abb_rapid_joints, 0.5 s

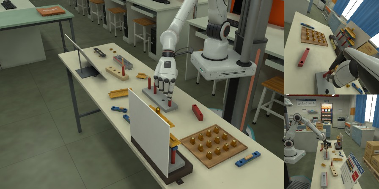R joints -33 17 120 60 27 -102, 466 387 82, 1 3 -100, 35 94 3, 4, tips 22 48 176, 22 82 179, 10 64 89, -15 61 79, -31 59 72. Torso joints 476. Base. Camera 788 1483 781, -14 -84 -52, -98 18 -2
MoveAbsJ [-33.2,16.9,120.2,59.7,27.4,-101.5], vmax, fine, tool0;
g_MoveTo 3.8;
Set_thumb [22.2,48.0,176.2];
Set_index [22.4,81.9,178.6];
Set_middle [9.6,64.2,89.5];
Set_ring [-14.7,60.5,79.5];
Set_little [-31.1,59.2,72.3];
Set_torso [476.1];
Set_base [0.0,0.0,0.0];

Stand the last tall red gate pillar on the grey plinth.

MoveAbsJ [-33.2,17.0,120.1,59.7,27.4,-101.5], vmax, fine, tool0;
g_MoveTo 22.7;
Set_thumb [22.0,35.7,176.2];
Set_index [21.2,96.1,177.5];
Set_middle [8.6,64.6,95.8];
Set_ring [-14.2,57.3,85.8];
Set_little [-30.7,57.0,77.0];
Set_base [0.1,-0.2,0.0];
